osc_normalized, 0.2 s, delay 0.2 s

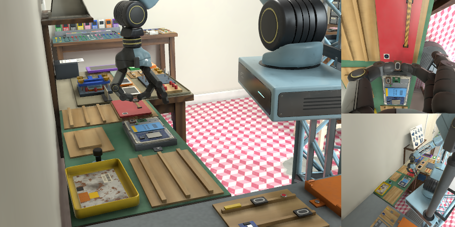R 496 -213 65, 1 -1 -100, -97 -24 -1, 12, tips 0 -20 158, 30 95 176, 0 16 160, -30 95 176. Base. Camera 428 1025 442, -4 -94 -33, -100 5 -4

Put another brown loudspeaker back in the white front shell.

[-0.106, 0.177, -0.064, -0.005, 0.005, 0.011, 1.00, 0.000, 0.000, 0.000, 0.000, 0.000, 0.000, 0.000, 0.000, 0.000, 0.000, 0.000, 0.000, 0.000, 0.000, 0.000]
